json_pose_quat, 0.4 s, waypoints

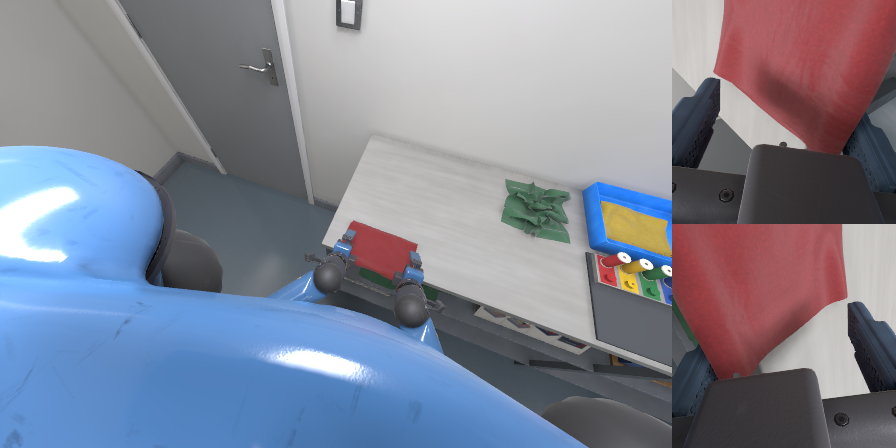R 383 -115 840, 72 0 -70, 70 -1 72, 94. L 385 95 839, 72 -1 -70, -69 1 -72, 94. Base. Camera 90 23 1564, 44 17 -88, 36 -93 0
{"right": {"position": [0.383, -0.115, 0.840], "rotation": [0.276, 0.654, 0.648, 0.275], "gripper": 0.094}, "left": {"position": [0.385, 0.095, 0.839], "rotation": [0.274, -0.648, 0.654, -0.278], "gripper": 0.094}, "base": [0.000, 0.000, 0.000]}

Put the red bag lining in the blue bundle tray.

{"right": {"position": [0.380, -0.116, 0.871]}, "left": {"position": [0.382, 0.095, 0.871]}}
